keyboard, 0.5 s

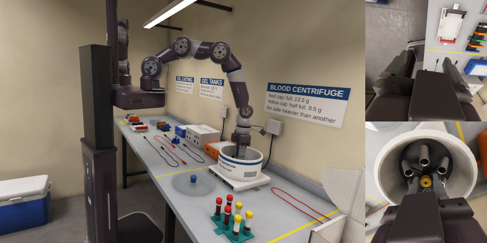R 287 363 867, 0 100 0, -2 0 100, 36. L -439 168 1506, 0 100 -1, 93 0 36, 94. Base. Camera 464, 1 23 97, 100 -5 0

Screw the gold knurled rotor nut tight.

R> w1 q35
